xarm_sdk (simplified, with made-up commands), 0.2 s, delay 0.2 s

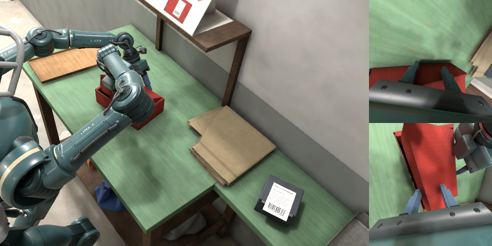R 500 -40 924, 33 2 -94, 94 8 34, 48. L 626 -3 842, 4 -50 -87, 6 -87 50, 56. Base. Camera -112 -774 1780, 56 41 -72, 67 -73 11
right.set_servo_cartesian([499.8, -39.6, 923.6, 160.4, 0.2, 94.6])
right.set_gripper_position(374)
left.set_servo_cartesian([625.7, -3.5, 842.4, 150.2, -0.2, 4.1])
left.set_gripper_position(434)
base.move(0.0, 0.0, 0.0)

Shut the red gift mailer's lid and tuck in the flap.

right.set_servo_cartesian([497.1, -40.3, 900.3, 160.0, 0.2, 94.6])
right.set_gripper_position(350)
left.set_servo_cartesian([624.6, -4.3, 841.4, 150.2, 0.0, 4.2])
